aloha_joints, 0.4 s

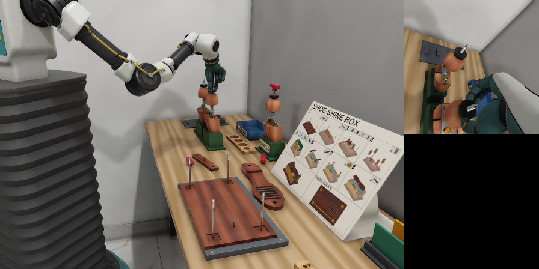R joints 32 27 84 36 -81 -15, 573 -388 257, 0 0 -100, 97 24 0, 27, tips 14 27 124, 24 70 125, 6 68 125, -10 40 60, -21 40 54. Torso joints 453. Base. Camera -636 -1089 536, 80 50 -33, 53 -85 -1
[0.558, 0.478, 1.468, 0.627, -1.417, -0.269, 0.28, 0.014, 0.027, 0.124, 0.024, 0.070, 0.125, 0.006, 0.068, 0.125, -0.010, 0.040, 0.060, -0.021, 0.040, 0.054, 0.453, 0.000, 0.000, 0.000]

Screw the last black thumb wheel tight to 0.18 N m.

[0.562, 0.236, 1.455, -0.142, -1.478, 0.554, 0.12, 0.018, 0.046, 0.118, 0.023, 0.058, 0.122, 0.006, 0.059, 0.122, -0.010, 0.042, 0.056, -0.022, 0.042, 0.051, 0.453, 0.000, 0.000, 0.000]
